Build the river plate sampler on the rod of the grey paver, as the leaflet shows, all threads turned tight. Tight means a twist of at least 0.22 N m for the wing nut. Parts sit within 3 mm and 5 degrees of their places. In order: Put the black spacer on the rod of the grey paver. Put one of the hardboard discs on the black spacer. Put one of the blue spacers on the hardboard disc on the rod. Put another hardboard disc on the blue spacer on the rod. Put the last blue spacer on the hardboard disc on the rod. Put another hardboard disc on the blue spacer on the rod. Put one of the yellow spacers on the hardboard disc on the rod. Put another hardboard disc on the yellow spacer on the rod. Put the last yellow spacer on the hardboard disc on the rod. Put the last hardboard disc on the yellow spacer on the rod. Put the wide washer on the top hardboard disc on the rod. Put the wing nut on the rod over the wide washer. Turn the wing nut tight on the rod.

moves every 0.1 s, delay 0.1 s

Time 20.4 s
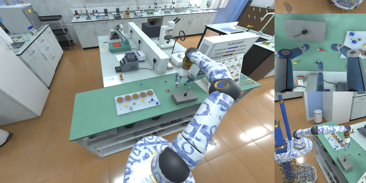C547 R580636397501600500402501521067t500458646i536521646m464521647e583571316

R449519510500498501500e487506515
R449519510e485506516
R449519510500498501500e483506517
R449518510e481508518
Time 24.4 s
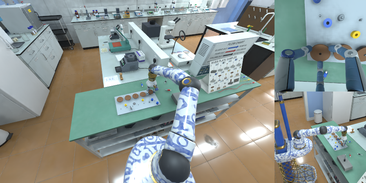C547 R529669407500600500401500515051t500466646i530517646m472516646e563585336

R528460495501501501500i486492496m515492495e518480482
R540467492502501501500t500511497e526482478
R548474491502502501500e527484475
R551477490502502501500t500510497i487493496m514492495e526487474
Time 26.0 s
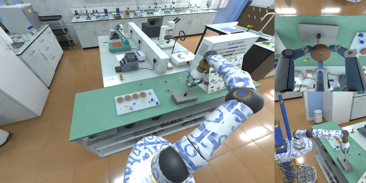C547 R603634392495599515403492523051t500466646i530517646m471516646e594572303

hold
hold
R499499500
hold
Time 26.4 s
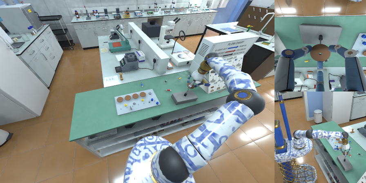C547 R604636392496599515403492523051t500466646i530517646m471516646e595572303

hold
hold
R500502500
R500505501500500499500
R500506501
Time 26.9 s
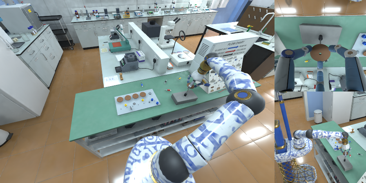C547 R604636392496599515403492523051t500466646i530517646m471516646e595572303

R499504500
R500502500
hold
R500500500
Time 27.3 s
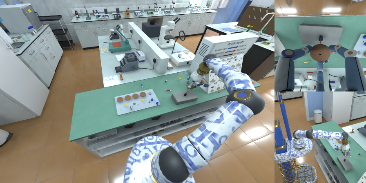C547 R604638392496599515403493523051t500466646i530517646m471516646e595573303

hold
hold
R500507499
R500516499
R500526499e507511500
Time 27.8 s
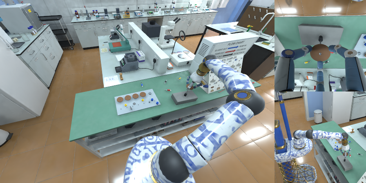C547 R604640392496599515403493523051t500466646i530517646m471516646e595573303

R500534500e508515501
R500536499t500509497i489492496e507514503
R499532499e506513503
R500522500
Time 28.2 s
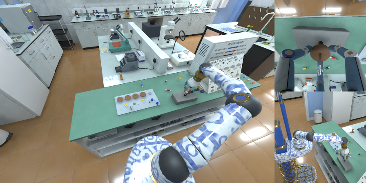C547 R604654392496599515403493523051t500466646i529517646m471516646e598578303

R500513500
R499505499t500510497i487492496m515492495
hold
hold
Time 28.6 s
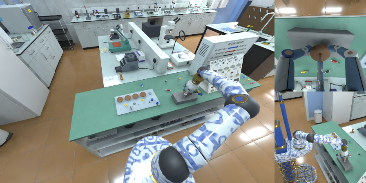C547 R604659392496599515403493523051t500466646i529517646m471516646e599581304

Rt500508498i491494497m512494496
R500499500t500503499i497498499m504498499
Rt500499500i501500500m499500500
R500498500t500499500i501500500m499501500
R500495500t500498500i501501500m499501500
R500493500t500498500i502501500m498501500
R500493500t500496500i504502500m497502500
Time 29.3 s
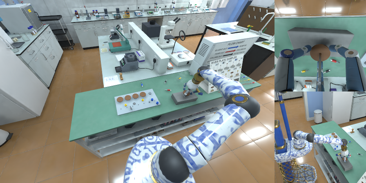C547 R604658392496599515403493523056t500464646i531518646m469517647e599580304

R500494500i503502500m496503500
R500496500
Ri501501501
Rt500499501
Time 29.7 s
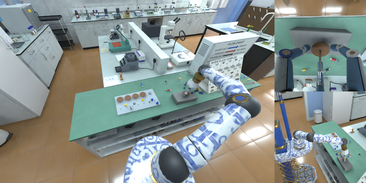C547 R604656392496599515403493523063t500460646i534520646m465520647e599579303

Ri501500500
R500499500t500502501i497498500m503499500
R500493500t500508500i493496500m507496500
R500484500t500513500i490494500m510494500
R500471500t500513500i489494500m510494500
R499459499t500503499i496498499m504498499
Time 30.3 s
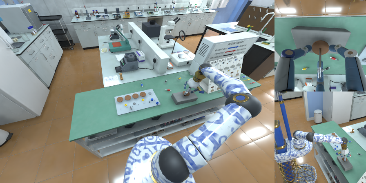C547 R604652392496599515403493523051t500467647i529517647m471517647e598578303

R492455498499500500500t500511496i486492495m514492495
R481459496498501500500t500503500i497498500m504498500e490482497
R467477493t500506499i494496498m506496498
R456497490497502500500t500512495i486492493m514492493
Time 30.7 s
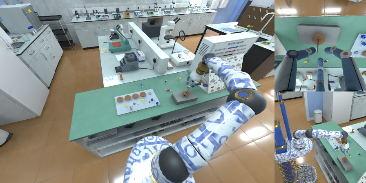C547 R600635391497599514403494524026t500478645i518510644m482511644e594570302

R450511489497502500500t500498501i502501502m498501502
R450518490497501500500
R453522490497501500500e491495505
R454523490497502500500i504503501e492497508
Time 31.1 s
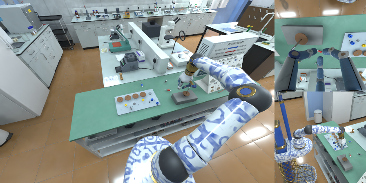C547 R580638387498599510404496526023t500479646i516509645m483510645e589563300

R453524490497502501500
R453524489497501501500
R454524490497501500500
R455525490497502500500
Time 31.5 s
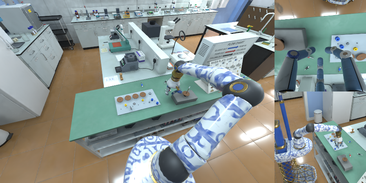C547 R560649382499600506404497529031t500476647i520512646m480512647e584562305

R462529491497502500500
R471531493497501500500e492512520
R483526496e497514516
R494518499499501500500
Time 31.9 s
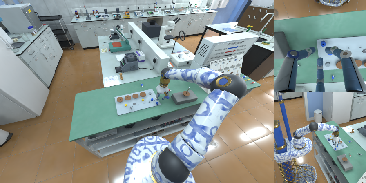C547 R544661378500600501405500531031t500476647i520512646m480512647e579563313

R499509500
hold
hold
hold
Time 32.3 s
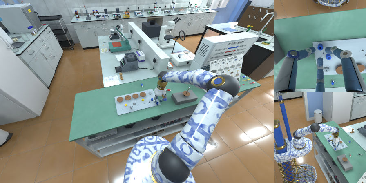C547 R542666378500600500405500532031t500476647i520512646m480512647e578566315

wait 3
R500505499
R500511498
R500516498
R500518499
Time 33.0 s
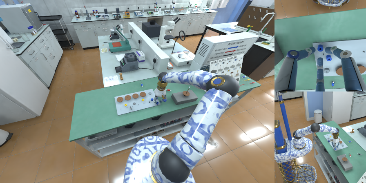C547 R542668378500600500405500532031t500476647i520512646m480512647e579567316

R500515500
R500509500
R500504500500500500500
hold
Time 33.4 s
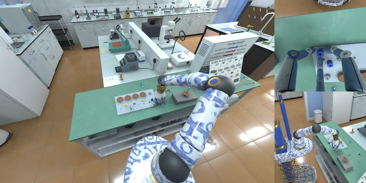C547 R542674377500600500405500532031t500476647i520512646m480512647e579569318

hold
hold
Rt500505500i496497500m505497500
hold
Rt500505500m505497500
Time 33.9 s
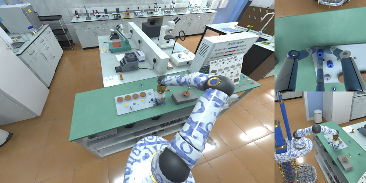C547 R542675377500600500405500532027t500479647i519511647m482511647e579570319

Rt500501500i499500500m502499499
Rt500505498i494496497m507496496
Rt500502500i498499500m501499500
Rt500503499i497498499m503498499
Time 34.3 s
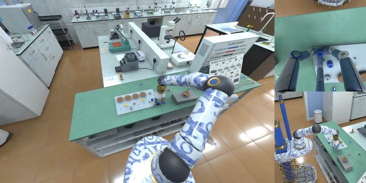C547 R542675377500600500405500532017t500483646i515509645m487507645e579570319

Rt500507497i492495496m509495496
Rt500511495i487492493m514492492
Rt500509496i489494494m511493494
R500497500t500507497i491495496m509494495
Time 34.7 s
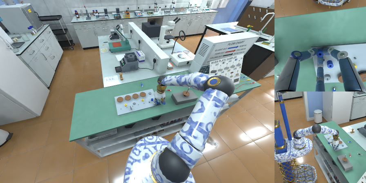C547 R542675377500600500405500532014t500484646i513508645m489507645e579570319

R500493500t500506497i493496496m507495496
R500486500
R500478500t500505498i494496497m506496497
R505469501e503489488
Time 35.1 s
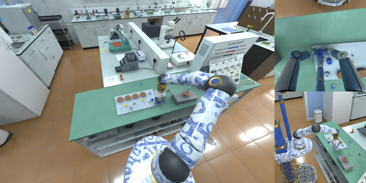C547 R542670377500600500405500532014t500484646i514508645m488507645e578568317

R513460503
R524460505500499500500
R534465508500498500500i495497497
R540470510m505496497
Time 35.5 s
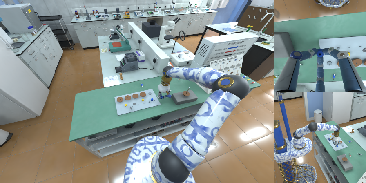C547 R550654379500600501405500531014t500483646i514508645m488507645e580562311

R543473510500499500500e512503489
R543473510501498500500i495497498
R543474510501498500500
R543474510t500506497i494497497m506495496
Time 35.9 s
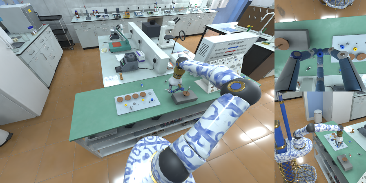C547 R568642383499600502404499529015t500483646i514508645m488507645e584562305

R544475510500499499500
R545479511501498499500
R547485511501498499500e509515507
R547492511500498499500t500507497i493495497m508494496
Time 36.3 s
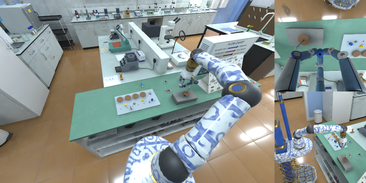C547 R587632388499600503403498526014t500484646i514508645m488507645e587564305

R544499510i493495496m508494495
R533505508501499499500t500508496
R518509504
R507509502
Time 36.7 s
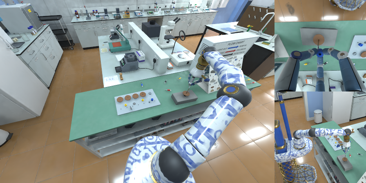C547 R603632392498600503403498524014t500484646i514508645m488506645e590572310

hold
hold
Ri492495496m509494495
hold
hold
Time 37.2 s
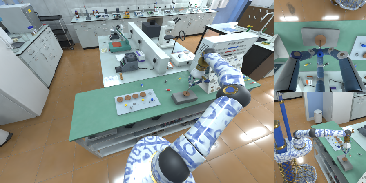C547 R604633392499600504403498524014t500484646i514508645m488507645e590574310

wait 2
R500502501
R500505501500499499500
R499505501
R499504500
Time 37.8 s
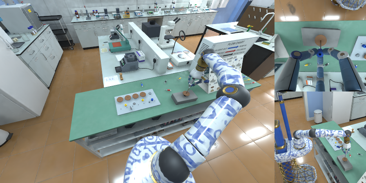C547 R604635393500600504403499523014t500484646i514508645m489507645e590574310

R500503500
R500503500
hold
hold
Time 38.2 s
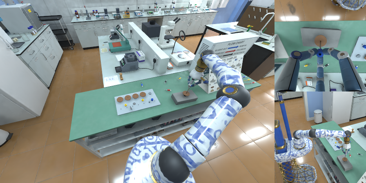C547 R604636393500600504403499523014t500484646i514508645m489507645e590574310

Rm508493495
hold
R500501500
R500507500
R500515499
